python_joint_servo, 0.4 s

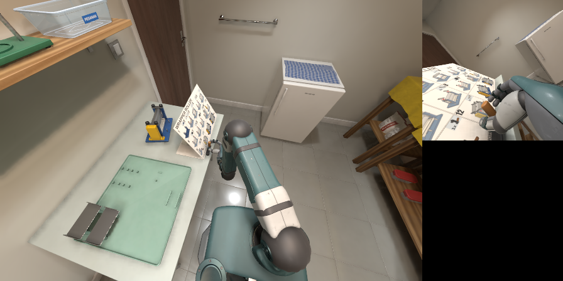R joints -30 71 115 -89 85, 536 310 46, 39 91 -14, 92 -39 0, 36, tips 15 21 124, 21 72 126, 4 72 126. Torso joints 660. Base. Camera 12 189 803, 59 13 -80, 21 -98 0
arm.servo_j([-0.516, 1.241, 2.005, -1.561, 1.484])
arm.gripper.move(0.036)
arm.move_thumb(0.015, 0.021, 0.124)
arm.move_index(0.021, 0.072, 0.126)
arm.move_middle(0.004, 0.072, 0.126)
torso.move(0.660)
base.move(0.000, 0.000, 0.000)

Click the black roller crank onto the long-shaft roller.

arm.servo_j([-0.517, 1.241, 2.005, -1.561, 1.484])
arm.gripper.move(0.019)
arm.move_thumb(0.015, 0.030, 0.125)
arm.move_index(0.021, 0.063, 0.126)
arm.move_middle(0.004, 0.062, 0.126)
